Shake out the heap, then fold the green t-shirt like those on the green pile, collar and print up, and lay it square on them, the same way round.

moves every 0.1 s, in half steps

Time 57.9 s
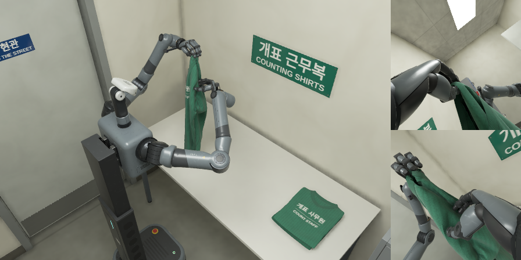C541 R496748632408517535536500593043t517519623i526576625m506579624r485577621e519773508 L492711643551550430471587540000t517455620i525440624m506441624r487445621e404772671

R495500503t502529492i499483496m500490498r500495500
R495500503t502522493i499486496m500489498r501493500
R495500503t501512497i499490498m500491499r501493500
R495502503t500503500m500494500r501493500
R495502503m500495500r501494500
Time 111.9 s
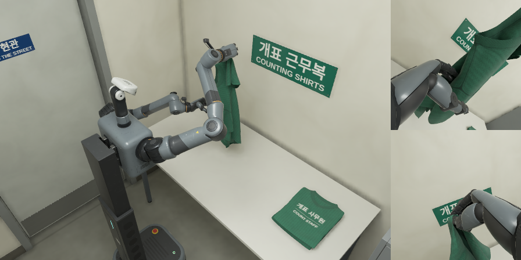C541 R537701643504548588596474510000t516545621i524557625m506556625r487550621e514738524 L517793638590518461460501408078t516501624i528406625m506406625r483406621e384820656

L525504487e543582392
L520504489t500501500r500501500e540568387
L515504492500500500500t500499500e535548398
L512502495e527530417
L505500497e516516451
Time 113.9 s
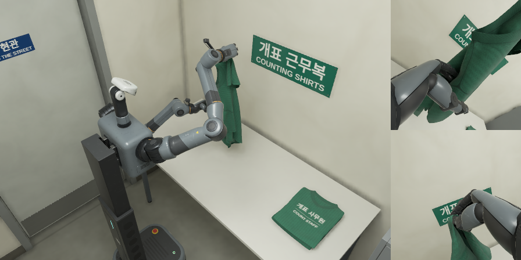C541 R537700643504548588596474510000t516545621i524557625m506556625r487550621e514738524 L521793636590518461460501408078t516500624i528407625m506406625r483406621e395837625

hold
hold
hold
hold
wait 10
L500500500t500498500i500503500m500503500r500502500
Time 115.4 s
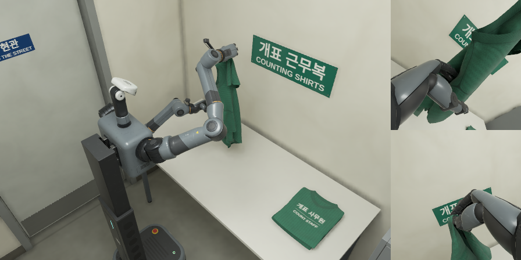C541 R537700643504548588596474510000t516545621i524557625m506556625r487550621e514738524 L521793636590518461460501408077t516500624i528407625m506406625r483406621e395837625

L502500501t500496501m500501500r500505500
Lt500500499i500502500m500502500r500502500
L503500500t500498500i500505500m500505500r500505500
L503500500r500505500
L503498500t500496500i500505500m500505500
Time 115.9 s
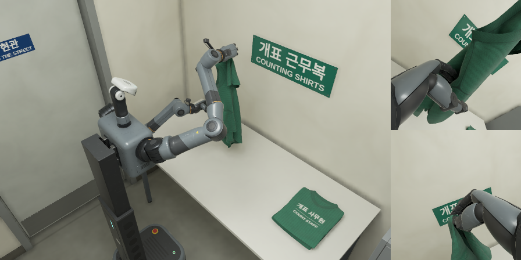C541 R537700643504548588596474510000t516545621i524557625m506556625r487550621e514738524 L522794637590518461460501408068t517497624i527413625m506412625r484413621e395837625

L502498501i500505500m500505500r500505500
L502500501t500495500i500505500m500505500r500505500
L502500501t500492500i500505500m500505500r500505500
L503500500t500494500i500505500m500505500r500505500
L504500501i500505500m500505500r500504500
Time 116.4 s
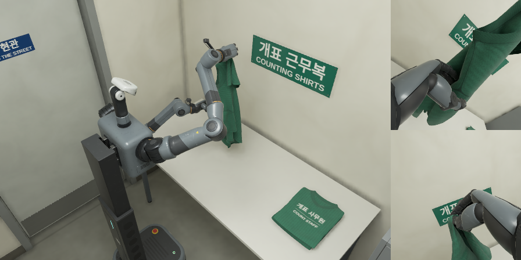C541 R537700643504548588596474510000t516545621i524557625m506556625r487550621e514738524 L523794637590518461460501408052t517488624i527420625m506419625r485421621e396836626

Lt500495500i500505500m500505500r500505500
L502500501t500497500i500505500m500505500r500505500
L502500501t500494500i500505500m500506500r500505500
L502500501i500505500m500506500r500504500
L502498501t500495500
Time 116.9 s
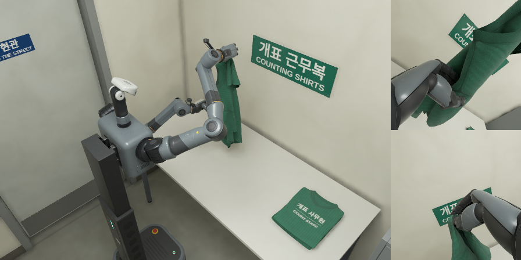C541 R537700643504548588596474510000t516545621i524557625m506556625r487550621e514738524 L524794637590518461460500408038t517482624i526428625m506428625r485427621e396836626

Lt500495500
L500500500t500493499i500504499m500503499r500505500
Lt501483496i499510498m500506498r501507500
Lt502476493i499515496m500509497r501507500
Lt502478493i499513497m500508498r500505500
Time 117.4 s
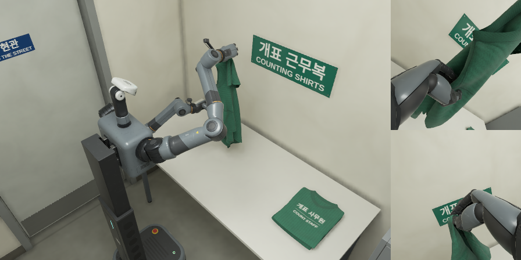C541 R537700643504548588596474510000t516545621i524557625m506556625r487550621e514738524 L524794638590518461460501408006t518461619i525441622m506436622r486435621e396836626

Lt502485495i499510498m500507499r500505500
Lt501490496i499508498m500506499r500505500
Lt501490496m500506499r500505500
Lt502488496i499510497m500506499r500504500
Lt502486495i499511497m500506499r500504500
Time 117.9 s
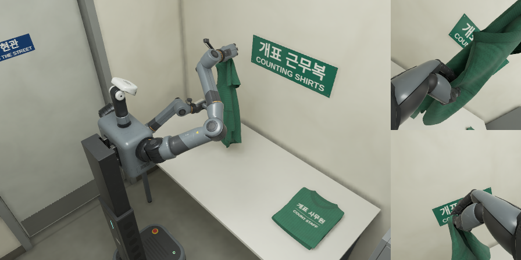C541 R537700643504548588596474510000t516545621i524557625m506556625r487550621e514738524 L524794638590518461460501408001t518459620i525442623m506441623r486442621e396836626

Lt502485494i499512496m500506498
Lt502483493i499514495m500507498r500504500
Lt502482493i499515495m500508498
hold
Lt502481492i499516494m500508497r500502500
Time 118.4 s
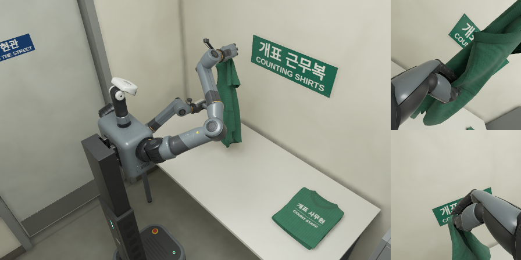C541 R537700643504548588596474510000t516545621i524557625m506556625r487550621e514738524 L524794638590518461460501408000t518459621i524442624m506443624r487446621e396836626

Lt502479491i499517494m500509497r500503500
Li499517493
Lm500509496
Lt503478490i499518493m500510496r500502499
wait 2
Lt503476489i498518492r500502500
Lm500510495
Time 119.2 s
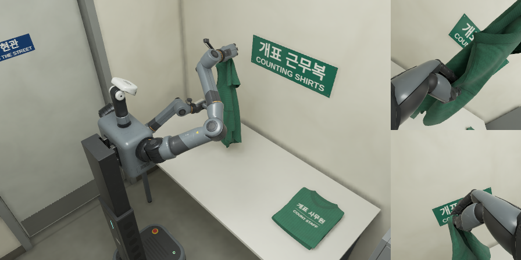C541 R537700643504548588596474510000t516545621i524557625m506556625r487550621e514738524 L524794638590518461460501408000t518460622i524443625m506445625r487450621e396836626

R501500498 L496498505500502500500e495496515
R504500495498498499500 L491494513503502500500i498519492e490492533
R505502494497498497500 L482488527506502502500e480482557
R506502490497496497500 L472482539509504505500
R509504487497494495500 L465478549513506506500
